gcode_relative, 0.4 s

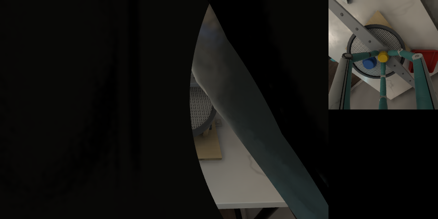R 537 -296 161, 0 0 -100, 29 -96 0, 28, tips 0 -20 200, 18 11 199, -18 10 200. Base. Camera 65 -258 560, 66 -3 -75, -2 -100 1

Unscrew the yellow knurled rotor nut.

G91 G1 X0.0 Y0.0 Z1.0 A0.1 B0.1 C45.2 S9.0
M100 (thumb) 0.0 15.8 -6.8
M100 (index) -18.5 -11.1 -8.0
M100 (middle) 20.9 -11.2 -9.3
